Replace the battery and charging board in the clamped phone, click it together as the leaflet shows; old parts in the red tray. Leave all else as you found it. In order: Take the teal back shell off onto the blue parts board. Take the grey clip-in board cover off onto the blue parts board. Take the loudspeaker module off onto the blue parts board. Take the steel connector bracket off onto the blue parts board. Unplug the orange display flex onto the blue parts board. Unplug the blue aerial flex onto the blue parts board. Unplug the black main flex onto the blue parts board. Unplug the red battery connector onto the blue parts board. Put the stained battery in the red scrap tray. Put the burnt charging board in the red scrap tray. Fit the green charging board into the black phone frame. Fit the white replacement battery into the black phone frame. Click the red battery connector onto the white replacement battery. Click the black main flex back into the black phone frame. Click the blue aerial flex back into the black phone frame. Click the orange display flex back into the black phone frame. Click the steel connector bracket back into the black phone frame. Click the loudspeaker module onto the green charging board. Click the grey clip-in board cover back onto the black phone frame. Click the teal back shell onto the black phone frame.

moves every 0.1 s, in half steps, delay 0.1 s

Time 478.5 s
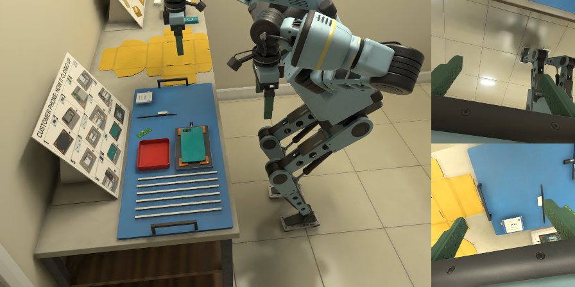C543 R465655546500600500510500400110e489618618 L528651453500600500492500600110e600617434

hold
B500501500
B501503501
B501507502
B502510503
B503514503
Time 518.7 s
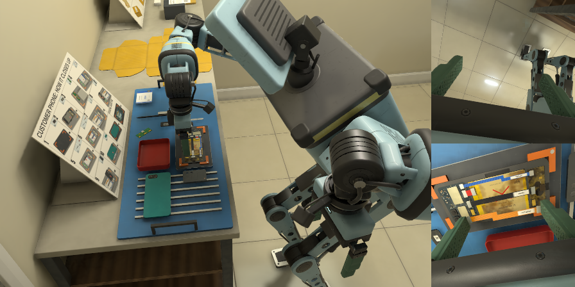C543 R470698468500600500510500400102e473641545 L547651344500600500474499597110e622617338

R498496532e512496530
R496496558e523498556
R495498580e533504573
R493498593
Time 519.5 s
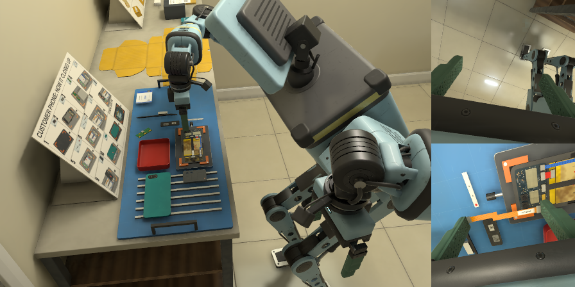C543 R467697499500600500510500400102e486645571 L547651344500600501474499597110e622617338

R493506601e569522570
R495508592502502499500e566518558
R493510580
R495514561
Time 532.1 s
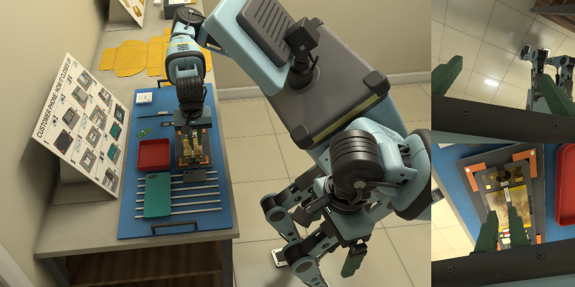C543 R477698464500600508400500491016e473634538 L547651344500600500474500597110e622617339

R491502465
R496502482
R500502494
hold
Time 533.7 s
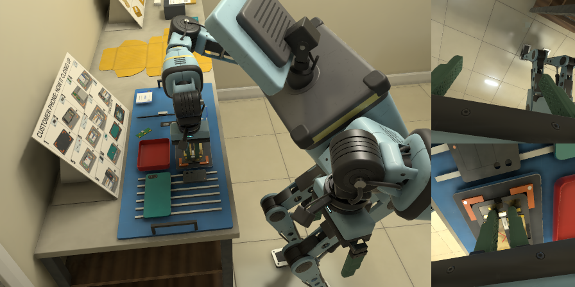C543 R476703457499600509400500491016e470636528 L548651344500600500474499597110e622617339

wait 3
R500502500
R500500500
R500498500
hold
R500496500
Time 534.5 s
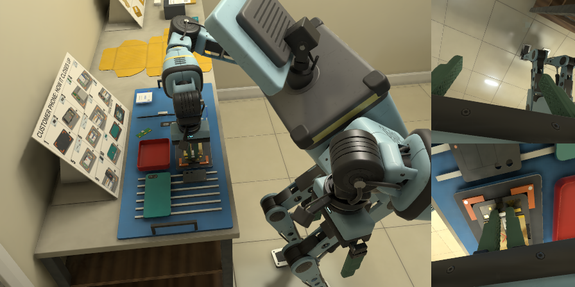C543 R476703457499600509400500490010e470637528 L547651344500600500474499597110e622617339

R500494500
hold
R500492500
R500490500
R500488500
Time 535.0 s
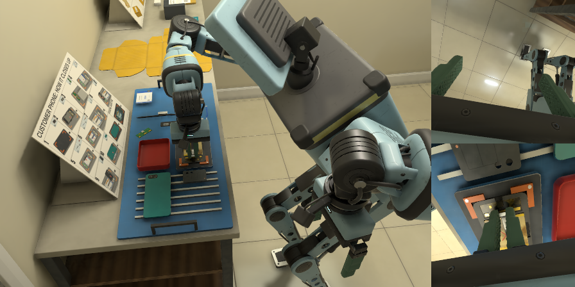C543 R476702457499600509400500490010e470636528 L547651344500600500474499597110e622617339

R500484500
R500482500
R500488500
hold
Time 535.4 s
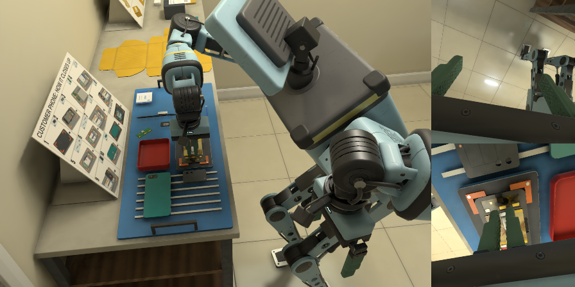C543 R476699457499600509400500490010e471635529 L547651344500600500474499597110e622617339

hold
R498498513
R500496532e506494532
R502496556e512494555
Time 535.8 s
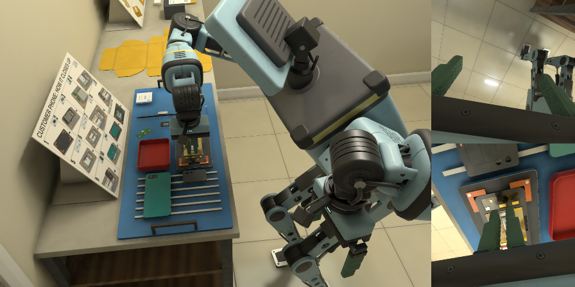C543 R476698458499600509400500490010e471634530 L547651344500600500474499597110e622617339

R502498575e517500577
R500498589e522508594
R500500597e530512597
R503502600e538516601
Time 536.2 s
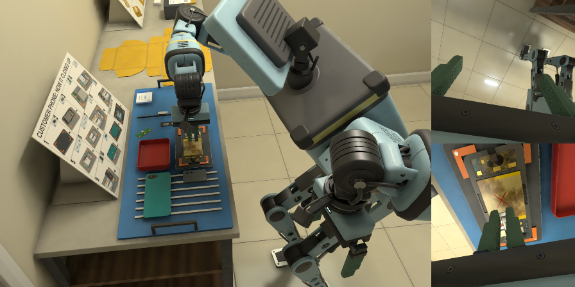C543 R476698473499600508400499490010e475634546 L547651344500600501474499597110e622617339

R503502598e544518595
R501502599
R500506597
R502508590
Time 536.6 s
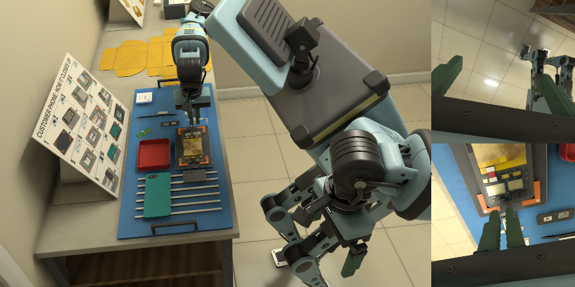C543 R476698495499600508400499490010e484639567 L547651344500600501474499597110e622617339

R500510578
R500512559
R500516538
R500524519
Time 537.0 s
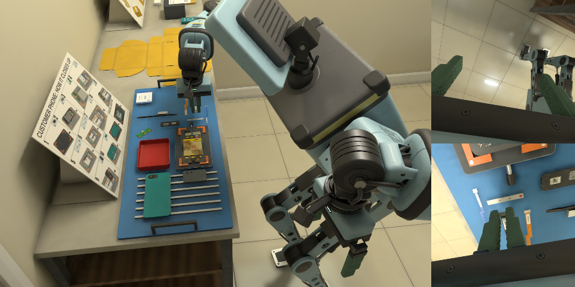C543 R476700512499600508400499490010e496646582 L547651345500600501474499597110e622617339

R500530506500502500500
R500528500
R500522500e499498498
R500514500e499498498
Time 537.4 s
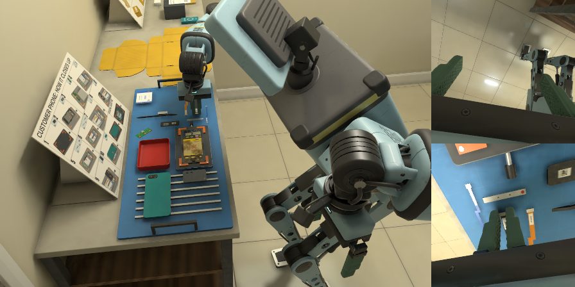C543 R476706514499600509400500491010e497649584 L547651344500600500474499597110e622617339

R500508500
hold
hold
R500500500
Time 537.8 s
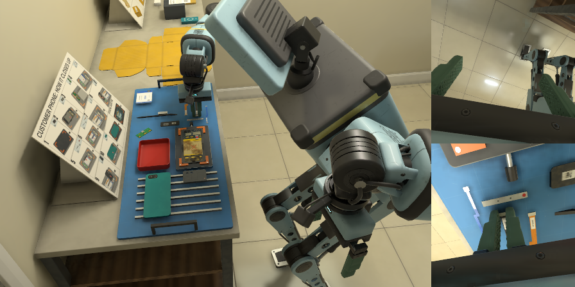C543 R476708514499600509400499491010e498649584 L547651344500600500474499597110e622617339

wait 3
R500500500500500500510
R500500500500500500507
hold
hold
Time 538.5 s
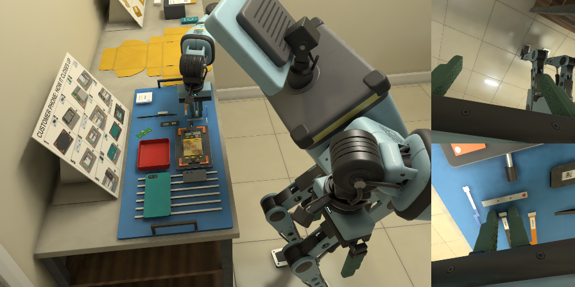C543 R476708514499600509400500491017e498649584 L547651344500600500474499597110e622617339

R500498500
R500490500
R499480498
R500470500
R502466493
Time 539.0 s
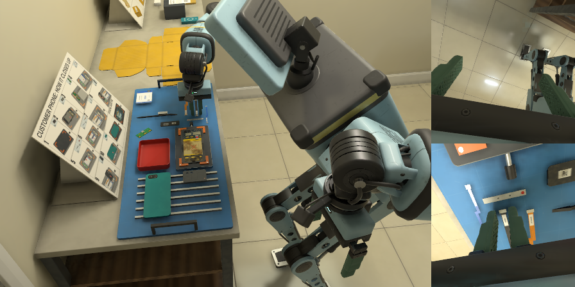C543 R476705514499600509400500491017e498648584 L547651344500600500474499597110e622617339

R500468475497500499500
R501476451
R503484427496500499500e453470446
R505492412494500500500e449464435
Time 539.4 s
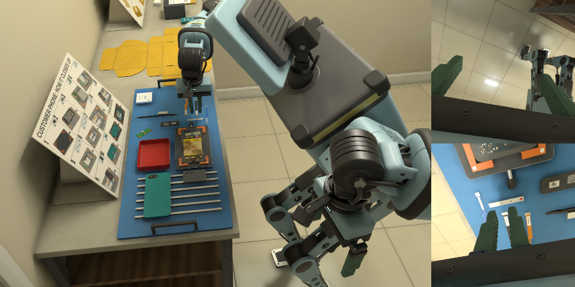C543 R476698507499600507400500491017e494645580 L547651345500600500474500597110e622617339

R503496408494500500500
R503498415494500500500
R505502425493500498500
R504504442494500500500
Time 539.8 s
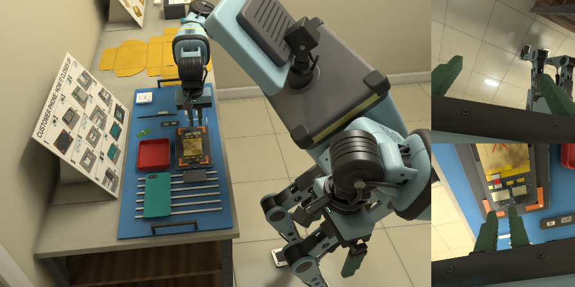C543 R477698488500600503400500491017e483639565 L547651344500600500474500597110e622617339

R502504461496500499500
R501502477
hold
R499500498498500501500
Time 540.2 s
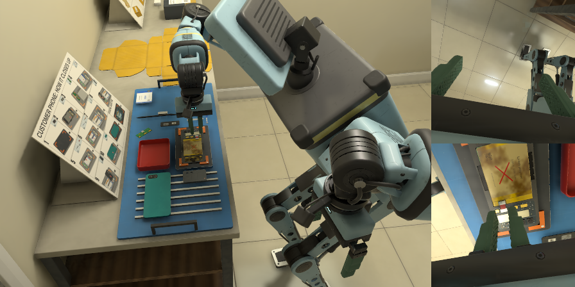C543 R478698480500600501400500491017e478638557 L547651344500600500474500597110e622617339

hold
hold
R500512500
R498522501e497506499
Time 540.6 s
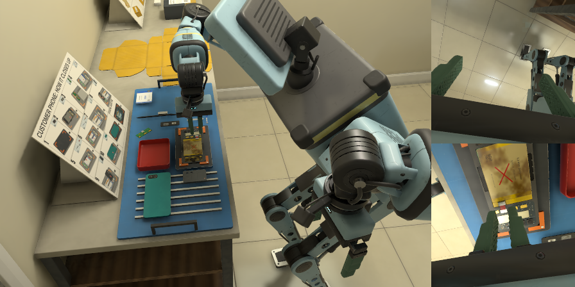C543 R478699480500600500400500491017e479638557 L547651344500600500474499597110e622617339

R498524501e497506499
R500518500e498506501
R500512500e498506501
R500508500e499500498
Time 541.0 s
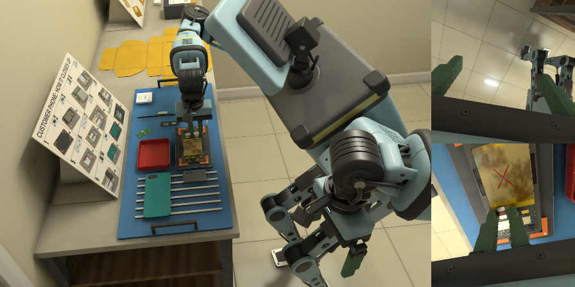C543 R478703480500600500400500491017e478640557 L547651344500600500474499597110e622617339

hold
hold
hold
R500504500500500500484
hold
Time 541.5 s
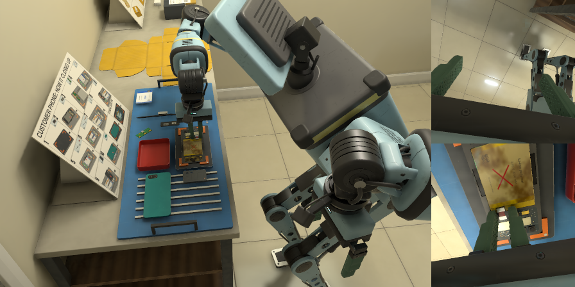C543 R477703480500600500400500491017e478639557 L547651344500600500474499597110e622617339

hold
R498504501
R498502501
R498500501
R498496501
R498494501
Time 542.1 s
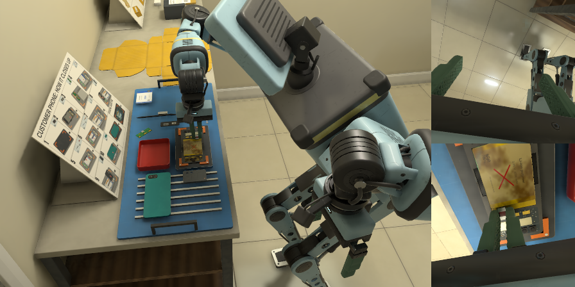C543 R478703480500600500400500491010e478639557 L548651344500600500474499597110e622617339

R498490501
R500488500
R500484500
R500480500
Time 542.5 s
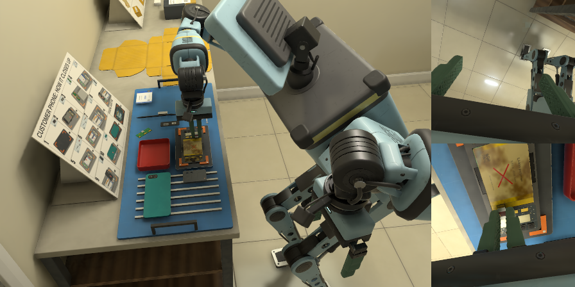C543 R478701480500600500400500491010e478639557 L547651344500600500474499597110e622617339

R500484500
R500492500
hold
hold
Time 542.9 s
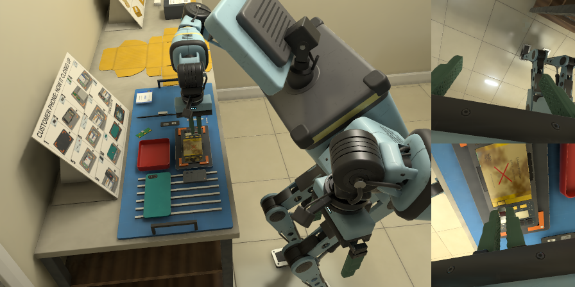C543 R478698480500600500400500491010e479638557 L547651344500600500474499597110e622617339

hold
R488498502
R474496504
R454498509
R439498512
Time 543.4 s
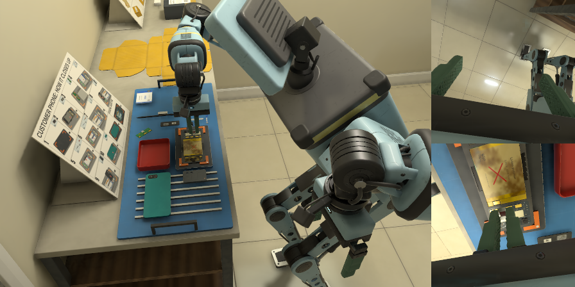C543 R475698481500600500400500491010e479638558 L547651344500600500474499597110e622617339

R425500514
R419504516e497508499
R425508516e497506499
R435510513501498502500e496504495
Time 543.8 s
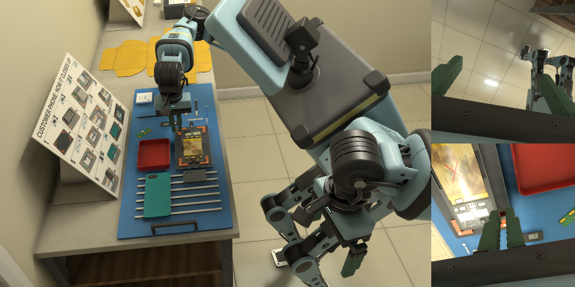C543 R459698484501600500400501491010e479640559 L547651344500600500474499597110e622617339

R453514509e493510492
R470518506e494512496
R486526502e494512496
R496532501e498510501
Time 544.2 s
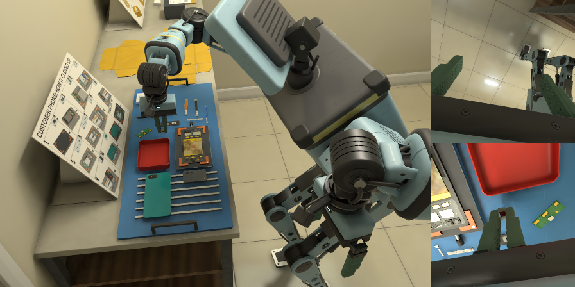C543 R449701486500600500400500490010e477642557 L547651344500600500474500597110e622617339

R500528500
R502522499
R500514500
R500510500
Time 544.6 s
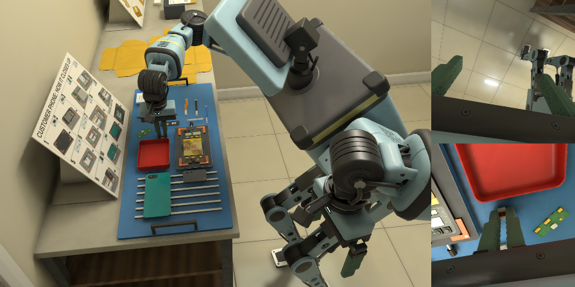C543 R448707486500600500400500490010e477644557 L547651344500600500474499597110e622617339

R500504500
hold
hold
R500500500
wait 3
R500500500500500500510
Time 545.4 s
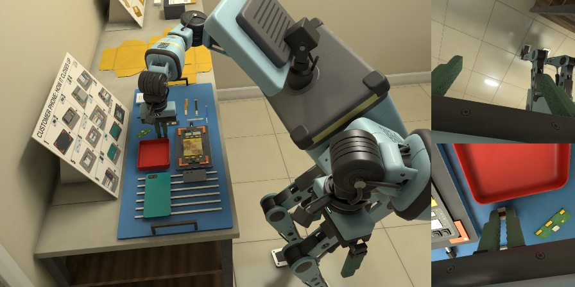C543 R448708486500600500400500490010e477645557 L547651344500600500474499597110e622617339

R500500500500500500507
hold
hold
R500498500
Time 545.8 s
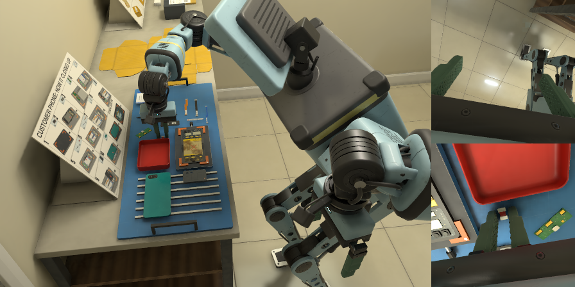C543 R448708486500600500400500490017e477645557 L547651344500600500474499597110e622617339

R500490500
R500480500
R498470501
R505466496500500500540
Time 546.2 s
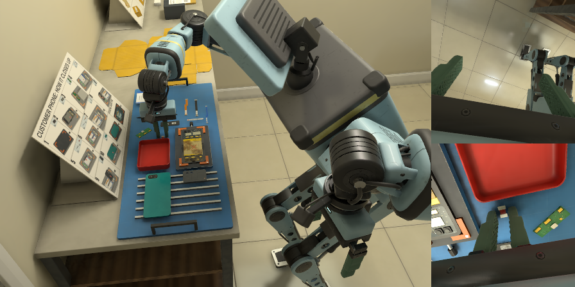C543 R448706486500600500400500490017e477644557 L547651344500600500474499597110e622617339

R519468487500500500540
R536476475500500500540
R555484463500500500529
R569490454e494480475
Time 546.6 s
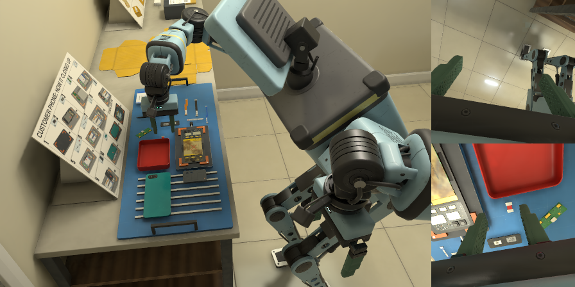C543 R452699483500600500400500490054e477641556 L547651344500600500474499597110e622617339

R573496453e492480469
R568500457e491484467
R557500462
R543502471
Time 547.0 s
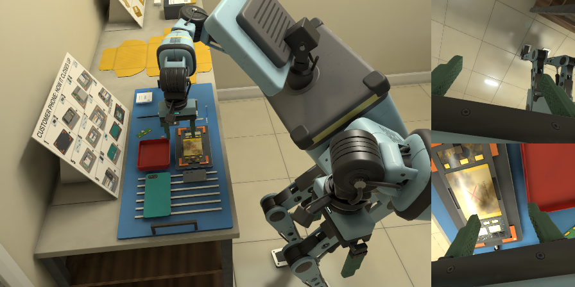C543 R467698473499600500400499490068e476637550 L547651344500600500474500597110e622617339

R529504480
R519504487
hold
hold
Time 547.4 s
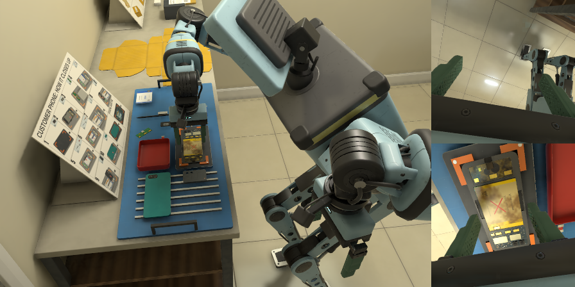C543 R474698469499600500400499490068e474636546 L547651344500600500474499597110e622617339

hold
R502512499
R504524499e496504499
R502526499
